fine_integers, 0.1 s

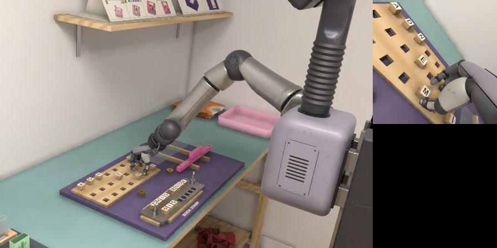R 592 -161 59, 0 0 -100, 100 -1 0, 16, tips 12 19 104, 13 60 105, 5 37 62, -8 34 55. Base. Camera -90 898 726, 41 -84 -36, -87 -48 11
59230,-16062,5929,-22290,-22128,-35,1602,1215,1946,10410,1288,5965,10487,541,3652,6210,-820,3366,5506,0,0,0

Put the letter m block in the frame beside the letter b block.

59201,-16052,4982,-22293,-22128,-32,1322,1315,2196,10410,1288,5765,10487,536,3662,6155,-823,3365,5516,-13,-7,2
